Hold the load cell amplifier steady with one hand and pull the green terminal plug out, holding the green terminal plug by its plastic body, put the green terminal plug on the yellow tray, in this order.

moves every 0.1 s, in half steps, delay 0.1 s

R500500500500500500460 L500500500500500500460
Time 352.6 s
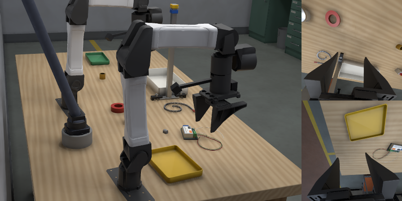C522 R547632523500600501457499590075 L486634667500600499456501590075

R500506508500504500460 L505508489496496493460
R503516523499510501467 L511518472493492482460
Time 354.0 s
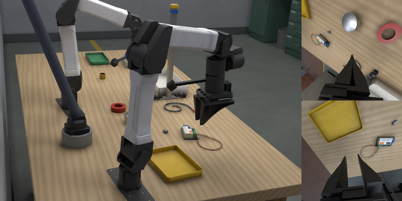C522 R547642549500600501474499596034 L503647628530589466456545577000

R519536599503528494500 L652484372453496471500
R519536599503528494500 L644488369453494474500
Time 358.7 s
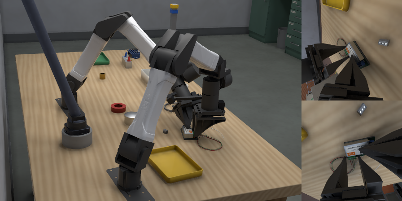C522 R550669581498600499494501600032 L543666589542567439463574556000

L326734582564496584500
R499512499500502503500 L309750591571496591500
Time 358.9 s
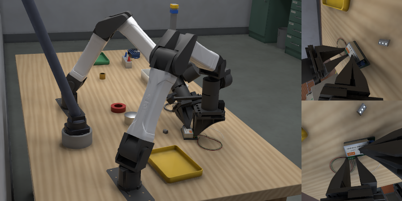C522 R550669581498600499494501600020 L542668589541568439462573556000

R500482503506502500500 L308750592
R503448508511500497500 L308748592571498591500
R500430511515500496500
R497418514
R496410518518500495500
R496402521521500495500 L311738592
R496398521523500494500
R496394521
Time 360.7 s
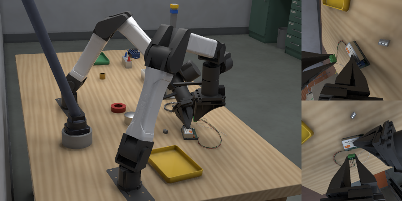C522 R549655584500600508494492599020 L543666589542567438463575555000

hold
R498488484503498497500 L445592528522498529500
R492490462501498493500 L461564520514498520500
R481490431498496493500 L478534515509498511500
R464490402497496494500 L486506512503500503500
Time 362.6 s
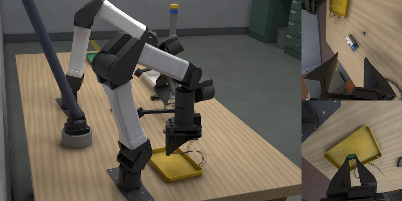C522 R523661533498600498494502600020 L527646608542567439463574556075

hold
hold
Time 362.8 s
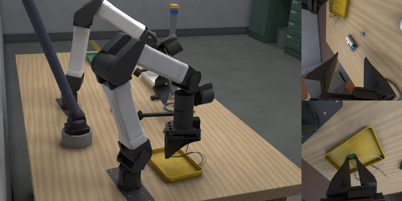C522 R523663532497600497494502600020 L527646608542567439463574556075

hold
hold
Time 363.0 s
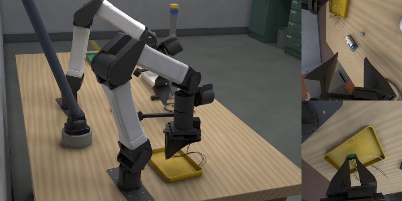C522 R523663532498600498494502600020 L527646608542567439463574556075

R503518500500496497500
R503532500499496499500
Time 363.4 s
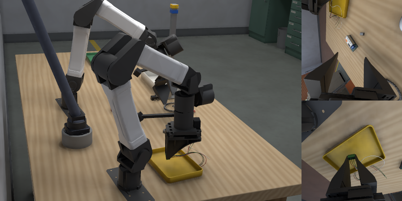C522 R523664532499600498493502600020 L527646608542567439463574556075

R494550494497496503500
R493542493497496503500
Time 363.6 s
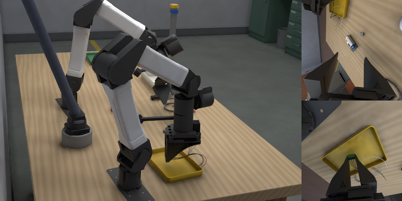C522 R523666532498600498493502600020 L527646608542567439463574556075

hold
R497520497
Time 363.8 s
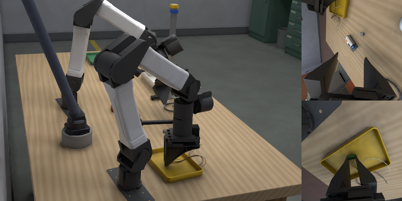C522 R522669531497600497493503600020 L527646608542567439463574556075

hold
hold
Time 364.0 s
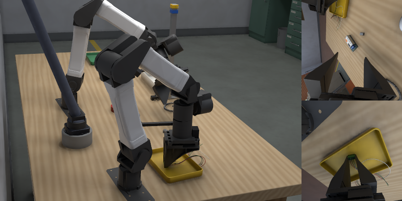C522 R522670531497600497493503600020 L527646608542567439463574556075

R499514499499496499510
R499514499499496499508
hold
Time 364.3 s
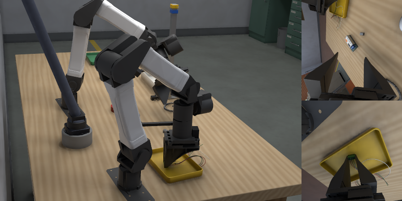C522 R522670531497600497493503600024 L527646608542567439463574556075

hold
R496492496497498503500
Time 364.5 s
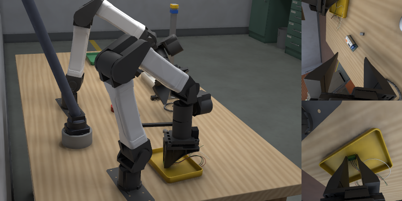C522 R522671532497600497492503600028 L527646608542567439463574556075

R491462492496498504500
R487432490494498506500
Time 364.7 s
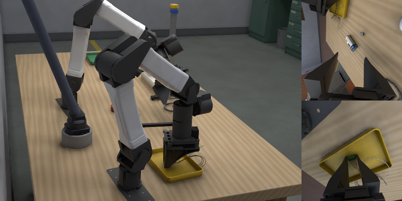C522 R522671532497600497492503600028 L527646608542567439463574556075

R489402489494498506500
R494380492497498503540
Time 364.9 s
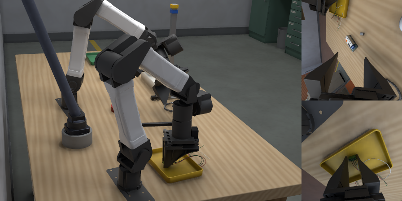C522 R521669531495600496492504600028 L527646608542567439463574556075

R494374492499498501540
R491384489497498503537
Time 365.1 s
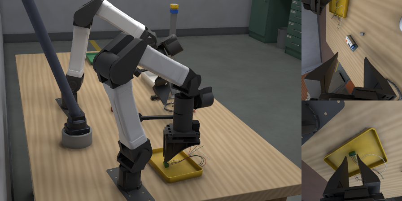C522 R522663532496600496492503600038 L527646608542567439463574556075

R488398486497498503500
R491416489499498501500
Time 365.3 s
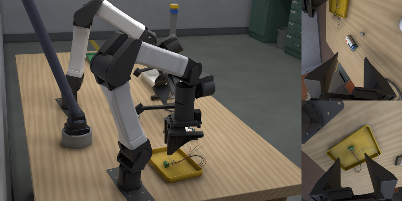C522 R523653532497600497493502600075 L527646608542567439463574556075

R494436492499498499500
R496452493
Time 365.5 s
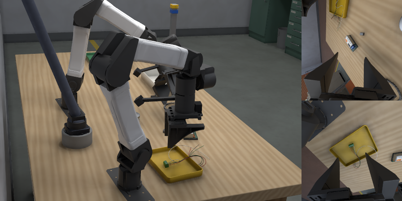C522 R523648532497600497492502600075 L527646608542567439463574556075

R497468494500498497500
hold
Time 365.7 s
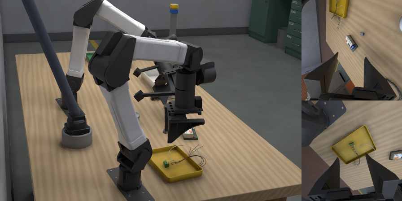C522 R523645532497600497492502600075 L527646608542567439463574556075

hold
hold
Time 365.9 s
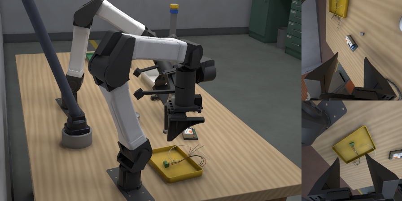C522 R522645531497600497492503600075 L527646608542567439463574556075

hold
hold
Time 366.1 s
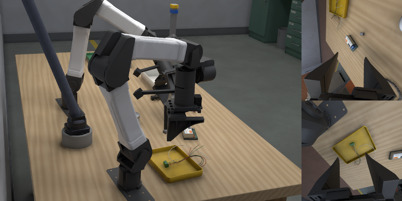C522 R522645531497600497492503600075 L527646608542567439463574556075

hold
hold
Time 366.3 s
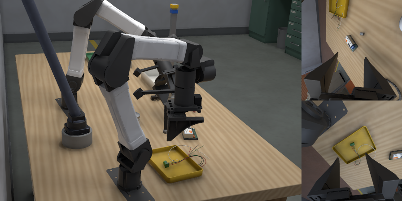C522 R522645531497600497492503600075 L527646608542567439463574556075

hold
hold
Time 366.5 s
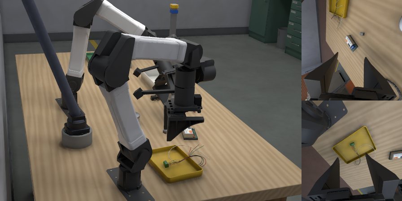C522 R522645531497600497492503600075 L527646608542567439463574556075

hold
hold
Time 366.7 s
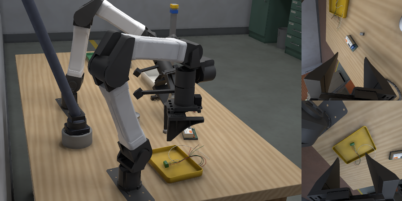C522 R522645531497600497492503600075 L527646608542567439463574556075

done
